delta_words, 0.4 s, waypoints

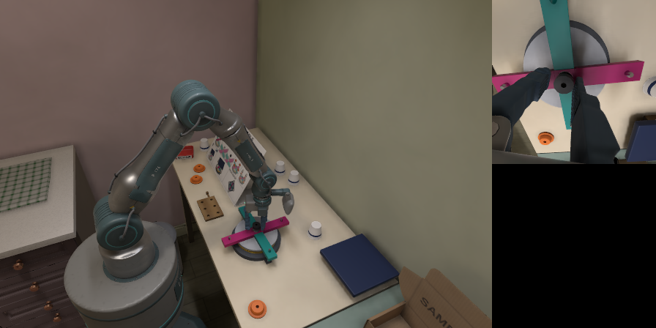R 58 934 825, 0 100 0, 100 0 3, 40. Base. Camera 1022, 0 61 79, 100 0 0

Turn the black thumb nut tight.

R left 7 up 1 away 14 ccw 50 B500500500
